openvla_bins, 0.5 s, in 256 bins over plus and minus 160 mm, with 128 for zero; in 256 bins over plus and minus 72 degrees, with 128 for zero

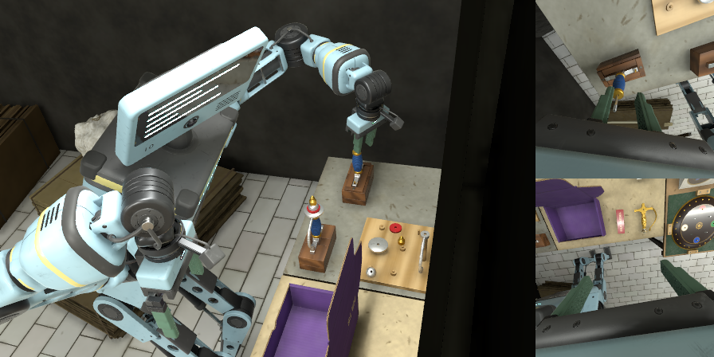R -131 187 883, 13 75 65, -23 66 -71, 110. L 265 -94 1563, 2 64 77, -79 48 -38, 35. Base. Camera 1187, -13 -75 -65

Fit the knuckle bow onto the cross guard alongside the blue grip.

128 128 128 128 128 128 255 154 173 87 115 77 76 81 128 128 128
